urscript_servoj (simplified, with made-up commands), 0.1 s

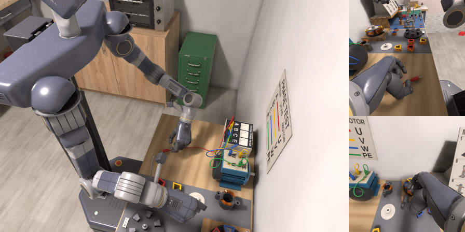R joints 43 20 -16 114 35 -86 16, 498 -281 1009, 28 47 -84, 93 -34 12, 9, tips 17 30 106, 18 64 108, 6 44 74, -10 41 66, -21 39 60. L joints 46 35 -81 90 77 -75 -24, 353 6 854, -46 -19 -87, -38 92 0, 9, tips 17 -29 106, 18 -65 108, 6 -43 74, -10 -41 66, -21 -39 60. Torso joints 612. Base. Camera 498 -592 1743, -14 66 -74, 97 23 1
right: servoj([0.7539, 0.3494, -0.2779, 1.9875, 0.6108, -1.4972, 0.2859])
right: rq_move(231)
right: set_thumb([0.017, 0.030, 0.106])
right: set_index([0.018, 0.064, 0.108])
right: set_middle([0.006, 0.044, 0.074])
right: set_ring([-0.010, 0.041, 0.066])
right: set_little([-0.021, 0.039, 0.060])
left: servoj([0.7948, 0.6059, -1.4130, 1.5708, 1.3362, -1.3100, -0.4222])
left: rq_move(230)
left: set_thumb([0.017, -0.029, 0.106])
left: set_index([0.018, -0.065, 0.108])
left: set_middle([0.006, -0.043, 0.074])
left: set_ring([-0.010, -0.041, 0.066])
left: set_little([-0.021, -0.039, 0.060])
set_torso([0.612])
set_base([0.000, 0.000, 0.0000])

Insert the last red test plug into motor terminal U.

right: set_middle([0.006, 0.044, 0.073])
right: set_ring([-0.010, 0.041, 0.065])
right: set_little([-0.021, 0.039, 0.059])
left: servoj([0.8043, 0.5968, -1.4208, 1.5743, 1.3295, -1.3093, -0.4241])
left: set_thumb([0.017, -0.029, 0.107])
left: set_index([0.017, -0.064, 0.107])
left: set_little([-0.021, -0.039, 0.059])
